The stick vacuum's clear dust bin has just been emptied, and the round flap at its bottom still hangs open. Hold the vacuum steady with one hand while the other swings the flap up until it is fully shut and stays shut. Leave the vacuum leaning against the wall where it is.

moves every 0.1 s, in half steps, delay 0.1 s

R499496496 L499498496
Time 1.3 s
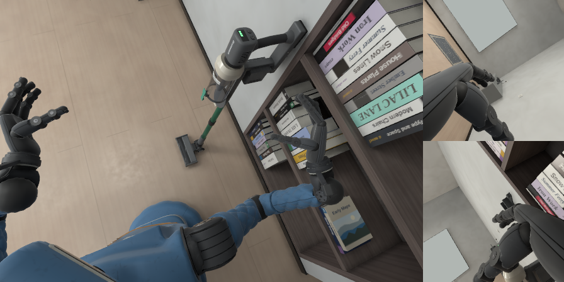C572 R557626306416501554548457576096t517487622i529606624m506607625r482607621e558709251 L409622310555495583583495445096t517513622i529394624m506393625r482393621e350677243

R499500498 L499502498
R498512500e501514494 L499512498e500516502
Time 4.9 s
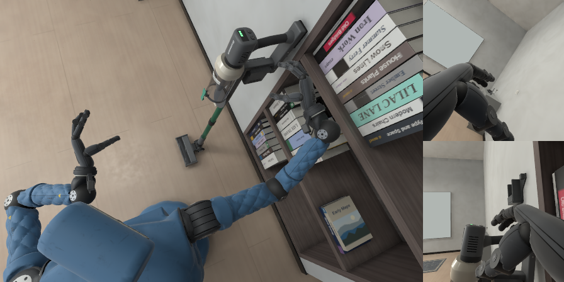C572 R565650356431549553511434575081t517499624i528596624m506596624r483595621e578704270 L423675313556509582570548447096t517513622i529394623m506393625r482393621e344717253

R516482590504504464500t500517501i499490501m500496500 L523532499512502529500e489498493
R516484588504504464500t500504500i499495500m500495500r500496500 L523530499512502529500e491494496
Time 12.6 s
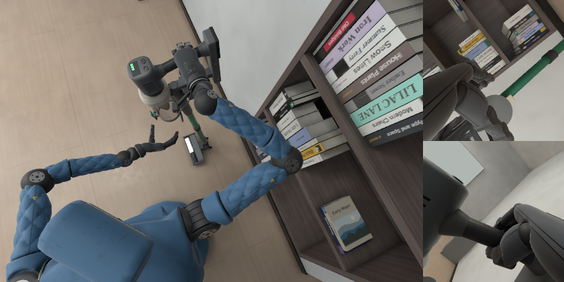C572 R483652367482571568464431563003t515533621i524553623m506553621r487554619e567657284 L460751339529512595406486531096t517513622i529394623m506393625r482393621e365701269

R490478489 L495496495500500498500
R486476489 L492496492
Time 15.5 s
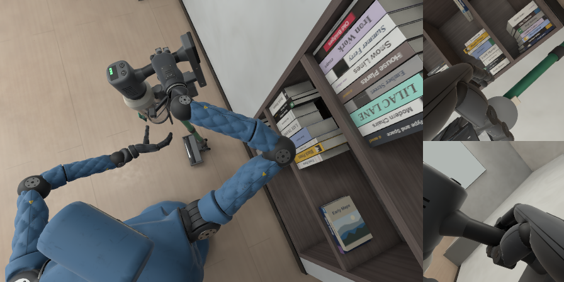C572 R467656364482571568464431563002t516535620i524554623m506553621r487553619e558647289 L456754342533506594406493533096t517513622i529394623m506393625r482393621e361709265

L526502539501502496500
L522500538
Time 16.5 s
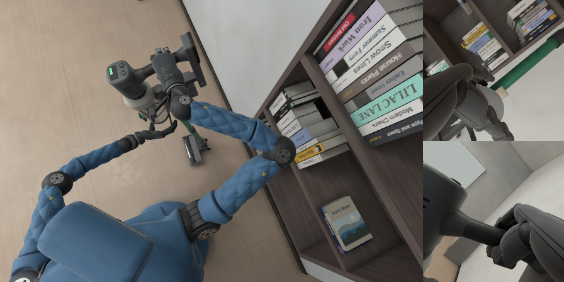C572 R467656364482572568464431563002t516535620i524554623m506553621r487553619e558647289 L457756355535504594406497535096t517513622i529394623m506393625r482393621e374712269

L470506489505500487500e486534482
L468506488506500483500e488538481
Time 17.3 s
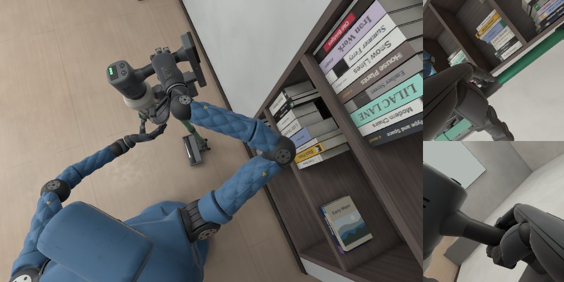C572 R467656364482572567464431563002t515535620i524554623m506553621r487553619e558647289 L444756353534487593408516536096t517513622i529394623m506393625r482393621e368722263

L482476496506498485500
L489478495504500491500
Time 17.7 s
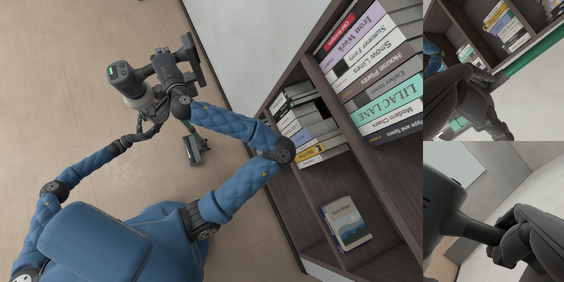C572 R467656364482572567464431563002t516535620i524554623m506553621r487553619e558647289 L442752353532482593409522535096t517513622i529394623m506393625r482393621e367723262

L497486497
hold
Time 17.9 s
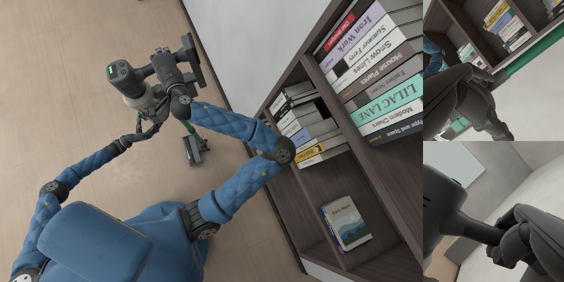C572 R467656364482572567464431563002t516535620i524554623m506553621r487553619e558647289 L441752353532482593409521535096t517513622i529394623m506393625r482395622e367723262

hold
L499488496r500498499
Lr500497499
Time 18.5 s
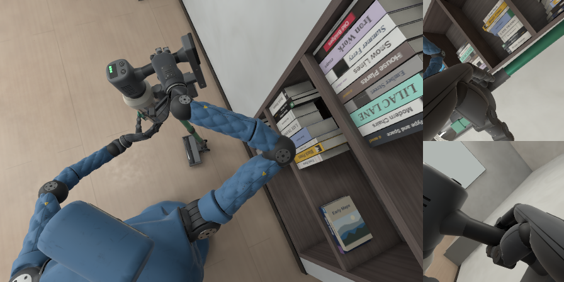C572 R467656364482572567464431563002t516535620i524554623m506553621r487553619e558647289 L441751353532481593409520535096t517513622i529394623m506393625r482395622e366722262

R502484492 L497478495r500496499
R500484492 L497478495497500497500r500495498
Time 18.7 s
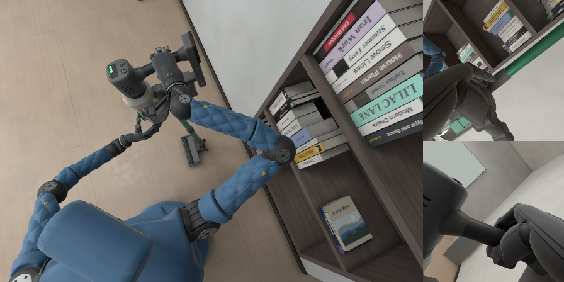C572 R467655365482572567464431564002t515535620i524554623m506553621r487553619e558647288 L441751353532481593409520536096t517513622i529394623m506393625r482395622e365722261

R500484492 L497480497496500499500
R502488492 L494482501496500501500r500495498
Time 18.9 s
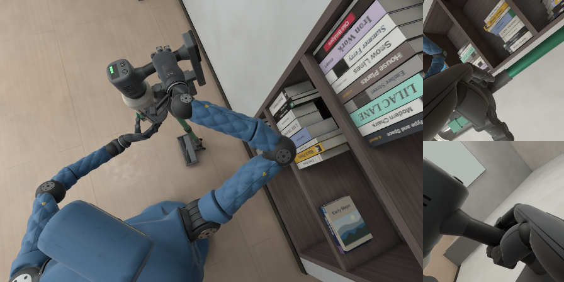C572 R468654365482572567464431563002t515534620i524553623m506553621r487554619e559647288 L440750352533481593409520536096t517513622i529394623m506393625r482394621e363721261

R504488493 L494484499
R504490493 L494484499496498499500
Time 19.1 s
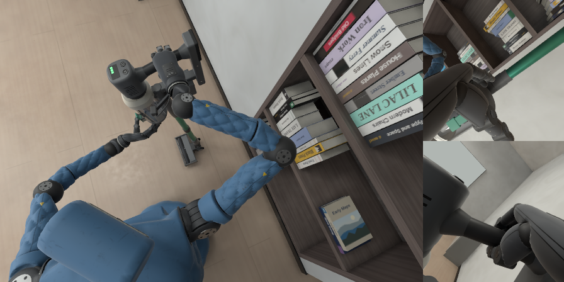C572 R468654365482572567464431563002t515534621i524553623m506553621r487554619e559648288 L439749352533482593409518536096t517513622i529394623m506393625r482393620e362720262

R504490493 L492484498496498501500
R504490493 L492484498r500497500
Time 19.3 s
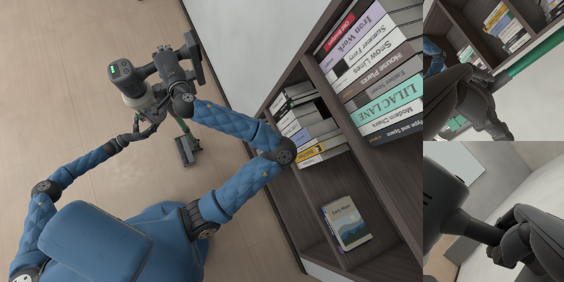C572 R469654365482572567464431563002t515534621i524553623m506553621r487553619e559648288 L439749352533483593408517536096t517513622i529394623m506393625r482392620e361719261

R502492492 L495486497496500499500
R502494492 L497488497496500499500
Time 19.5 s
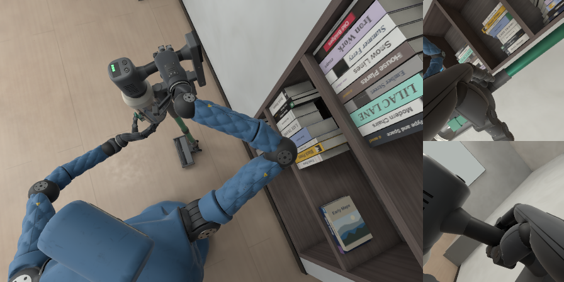C572 R470654365482571567464431563002t516534621i524553623m506553621r487553619e560648288 L438748352534484593408516536096t517513622i529394623m506393625r482392621e360718261

R500498492 L498494500r500498500
R498500491 L498496500
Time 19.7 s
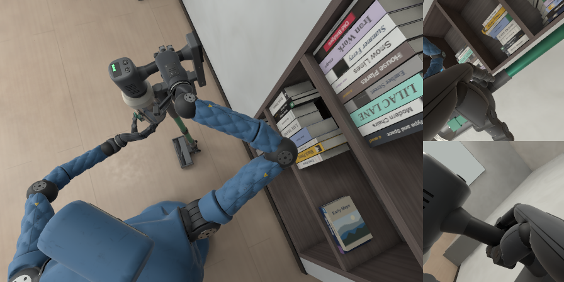C572 R470655365482571568464431563002t516534621i524553623m506553621r487553619e560649288 L438748352534484593408515536096t517513622i529394623m506393625r482391621e360718261

hold
Lr500499500
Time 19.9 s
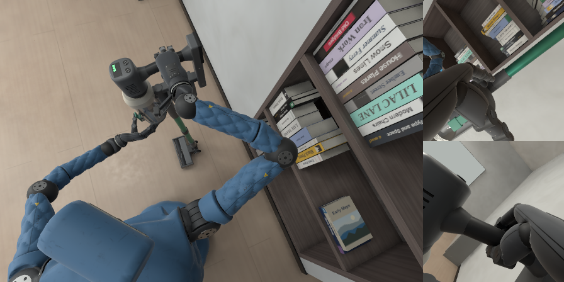C572 R470655365482571568465431563002t516534621i524553623m506553621r487553619e560649288 L437749352534484593408515536096t517513622i529394623m506393625r482392621e360718261

L500490498r500499499
hold
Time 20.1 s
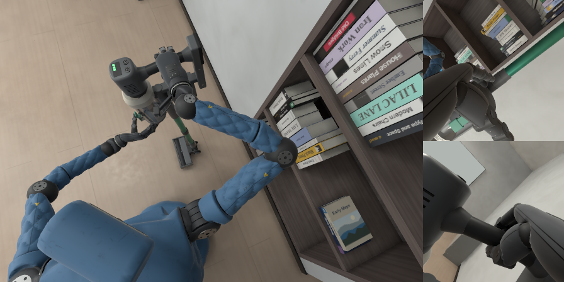C572 R470655365482571567465431563002t516534621i524553623m506553621r487553619e560649288 L437749352534484593408515536096t517513622i529394623m506393625r482394622e360718261

hold
R496490493 L502488499
R496486493 L502484499r500497499
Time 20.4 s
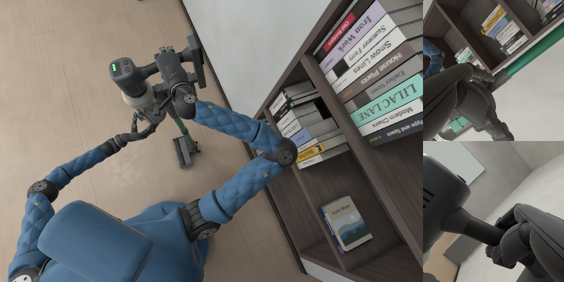C572 R470655365482572567465431563002t516534621i524553623m506553621r487553619e560649288 L437749352534484593408515536096t517513622i529394623m506393625r482394621e360718261

R494484490 L504484499499498494500
L506488501
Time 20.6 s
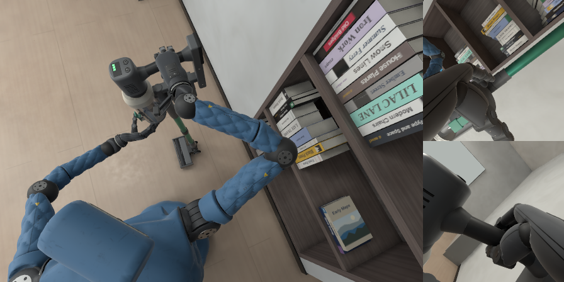C572 R470655365482572567465431563002t516534621i524553623m506553621r487553619e560648288 L438748352534484593408515536096t517513622i529394623m506393625r482394621e360718261

R492488490 L508492502497500493500
R490488489 L508492502497500493500
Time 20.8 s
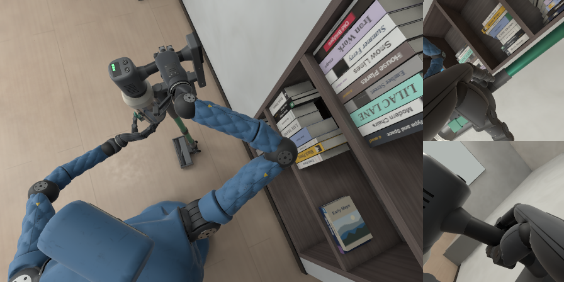C572 R469654365482572567465431563002t516534621i524553623m506553621r487553619e560648288 L438748352533482593408516536096t517513622i529394623m506393625r482393621e361719262

R493490488 L506496499497498493500
R494492488 L506498499r500497499
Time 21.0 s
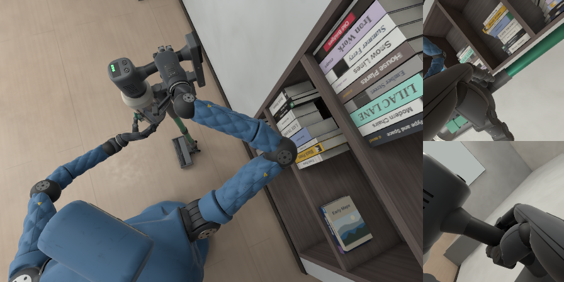C572 R469654365482572567464431563002t516534621i524553623m506553621r487553619e559648288 L439748353534481592409517537096t517513622i529394623m506393625r482393621e362720262

R496496491 L504500499
R496498491 L502502499
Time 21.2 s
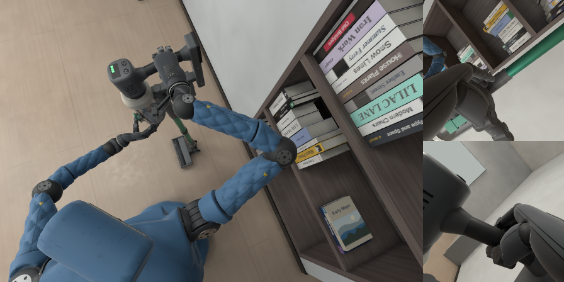C572 R468655364482571567464431563002t516534621i524553623m506553621r487553619e559648288 L439749353533481592409518536096t517513622i529394623m506393625r482393621e363720262

L500502498
hold
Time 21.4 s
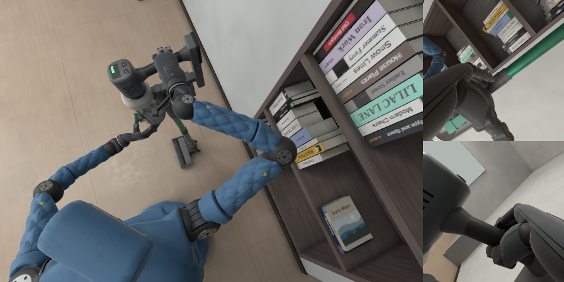C572 R468655364482571568464431563002t516534621i524553623m506553621r487553619e559648288 L439749353533481592409519536096t517513622i529394623m506393625r482393621e364721262

hold
hold
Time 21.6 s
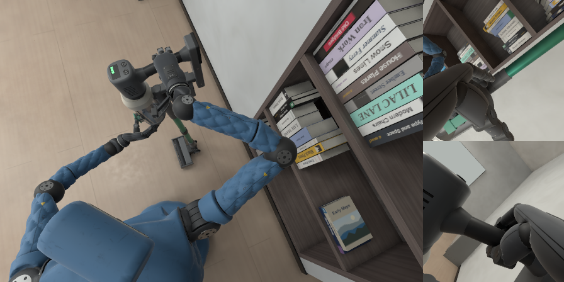C572 R468655364482571568464431563002t516534621i524553623m506553621r487553619e559648288 L439749353533481593409519536096t517513622i529394623m506393625r482392621e364721262

L498506491
L492516482
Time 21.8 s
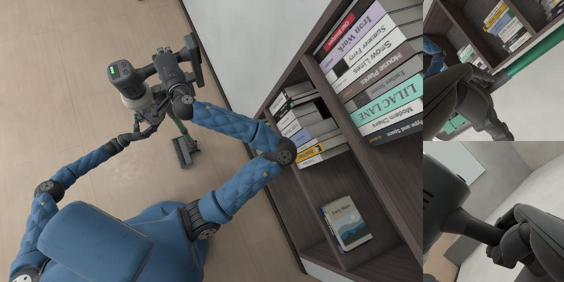C572 R468655364482571568464431563002t516534621i524553623m506553621r487553619e559648288 L439750353533482593409519536096t517513622i529394623m506393625r482391620e364721262

L480528471r500501500
R501494496 L470532460r500502501
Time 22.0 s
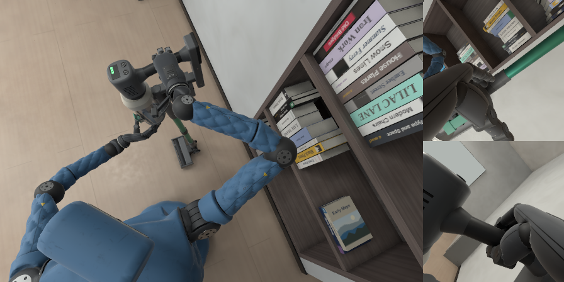C572 R468655364482571568464431563002t516534621i524553623m506553621r487553619e559648288 L438752351532482593409520536096t517513622i529394623m506393625r482391620e362723260

R509496498 L463528454
R520496503 L460522454
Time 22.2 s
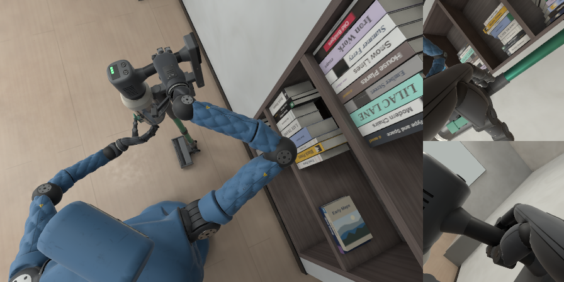C572 R468655364482571568464431563002t516535621i524554623m506553621r487553619e560649288 L435756347532482593409520535096t517513622i529394623m506393625r482392621e358724257

R541498510498500501500 L457520455
R559500518497500505500 L457518455
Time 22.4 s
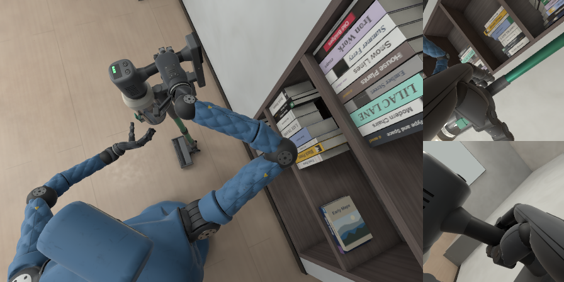C572 R471656365481571567464431563002t516535621i524554623m506553621r487553619e562651287 L430759342532482593409520535096t517513622i529394623m506393625r482393621e353725254

R574504526497500505500 L459514457
R581508529497500505500 L460510460
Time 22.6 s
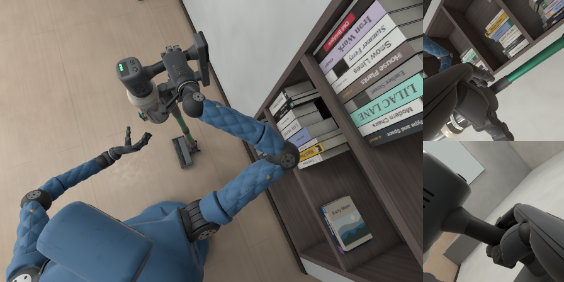C572 R478656368479572567466431564002t516535621i524554623m506553621r487554619e567657285 L426761337532483593409520535096t517513622i529394623m506393625r482393621e349725251

R585506530497500505500 L470506470
R585504530496500507500 L482502481
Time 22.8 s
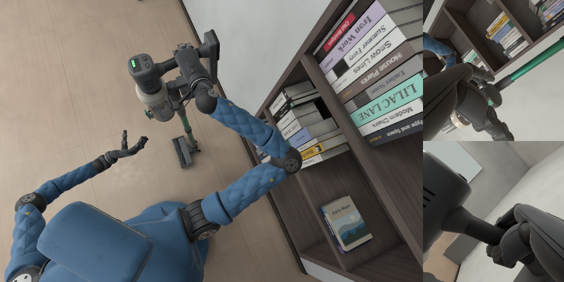C572 R488657372478572566468431565001t516536620i524555623m506553621r487554619e571663283 L422762333532483593409520535096t517513622i529394623m506393625r482393621e345725249

R585502530496500507500 L492498490
R587500533497500505500 L495498495
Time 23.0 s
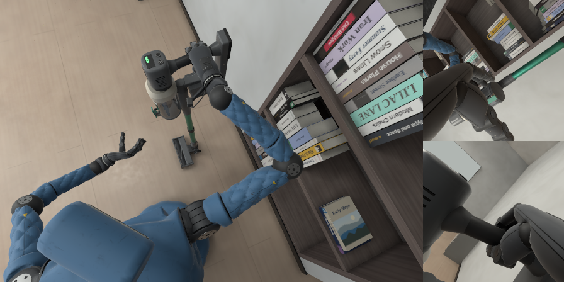C572 R497658376475572565470430565001t516536620i524554623m506553621r487554619e573669281 L420763332532482593409520535096t517513622i529394623m506393625r482393621e345725248

R589502533497500505500t503520492i498482492r500499500
R587504533496500507500
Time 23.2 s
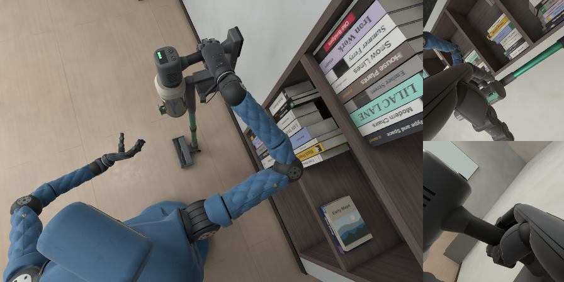C572 R506658380473572564472430566001t516536620i524554623m506553621r487554619e575673280 L420763332532482593409520535096t517513622i529394623m506393625r482393621e345725248

R585506532496500507500
R584508534497500505500
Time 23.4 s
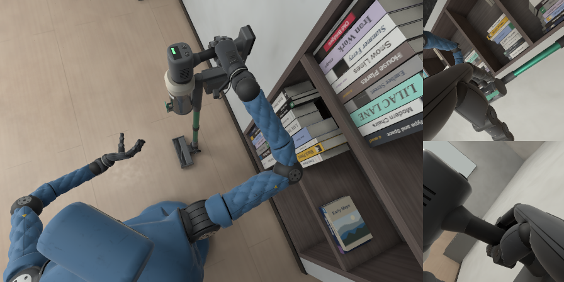C572 R516658383471572563474430567001t516536620i524554623m506553621r487554619e576676279 L420763332532482593409520536096t517513622i529394623m506393625r482393621e345725248

R584510534497500505500
R585512532497500505500
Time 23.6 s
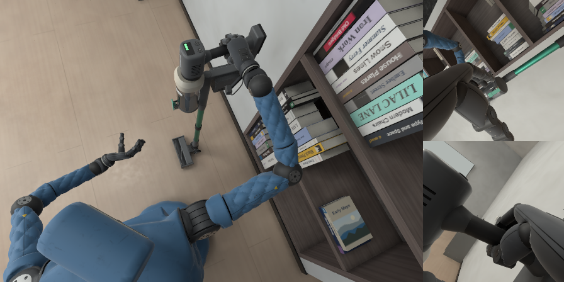C572 R525659388469572562476431568001t516536620i524554623m506553621r487553619e576677279 L420763332532482593409520536096t517513622i529394623m506393625r482393621e345725248

R585514532497502505500t503519493i498481491r500498499
R583514532497502505500
